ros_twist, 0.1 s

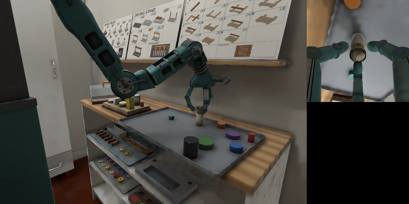R 452 -295 78, 0 0 -100, -93 36 0, 40, tips 0 -28 152, 24 14 153, -25 14 152. Camera -217 -525 287, 79 55 -25, 57 -82 -1

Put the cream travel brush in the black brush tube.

twist: {linear: {x: 0.000, y: 0.000, z: -0.044}, angular: {x: 0.00, y: 0.00, z: 0.00}}
gripper: {position: 0.031}
thumb: {thumb_x: 0.000, thumb_y: 0.012, thumb_z: 0.000}
index: {index_x: -0.011, index_y: -0.006, index_z: 0.000}
middle: {middle_x: 0.000, middle_y: 0.000, middle_z: 0.000}
